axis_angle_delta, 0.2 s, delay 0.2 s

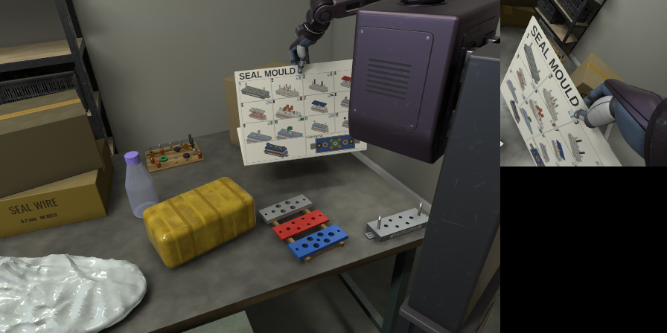R 510 -270 414, -8 2 -100, 98 -19 -8, 0, tips 16 36 103, 17 46 106, 2 41 103, -10 37 101, -23 41 92. Base. Camera -200 576 741, 65 -56 -52, -68 -73 -7

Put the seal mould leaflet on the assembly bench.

position: 0.0 0.8 3.6; rotation: 0.02 0.08 1.00 1.1; thumb: -0.1 3.7 -2.7; index: -0.2 -2.9 -1.9; middle: 0.2 -1.0 -0.7; ring: 0.0 -0.3 -0.2; little: 0.0 0.0 0.0
base: 0.0 0.0 0.0
